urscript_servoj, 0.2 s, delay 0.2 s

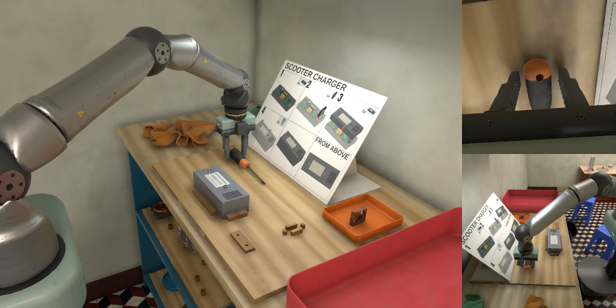R joints -31 66 -5 54 5 60 117, 648 335 836, 0 0 -100, 100 -2 0, 48. Torso joints 534. Camera 119 -633 1391, 42 79 -45, 88 -47 1
servoj([-0.5398, 1.1526, -0.0836, 0.9375, 0.0886, 1.0551, 2.0497])
rq_move(143)
set_torso([0.534])

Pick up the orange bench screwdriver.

servoj([-0.5398, 1.1630, -0.0836, 0.9399, 0.0900, 1.0411, 2.0482])
